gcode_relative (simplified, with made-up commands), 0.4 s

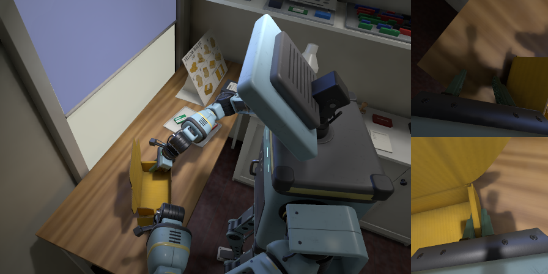R 501 -142 25, 57 14 -81, 23 -97 -1, 9. L 406 180 32, 29 12 -95, 25 -97 -5, 56. Base. Camera 256 494 987, 3 -67 -74, -99 -14 8

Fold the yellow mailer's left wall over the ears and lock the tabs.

T1 G91 G1 X0.0 Y0.0 Z0.0 A0.0 B0.0 C0.0 S6.2
T2 G91 G1 X7.9 Y-9.5 Z50.0 A-18.9 B-5.9 C0.6 S84.4
